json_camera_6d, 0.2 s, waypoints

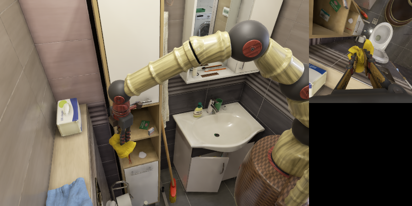R -140 152 894, -8 69 72, 64 59 -49, 18. Camera 1173, 0 -80 -60
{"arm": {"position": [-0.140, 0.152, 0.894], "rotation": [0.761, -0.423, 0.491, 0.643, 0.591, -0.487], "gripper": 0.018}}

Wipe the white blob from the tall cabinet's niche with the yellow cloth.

{"arm": {"position": [-0.122, 0.178, 0.938], "rotation": [0.688, -0.561, 0.460, 0.724, 0.562, -0.399], "gripper": 0.011}}
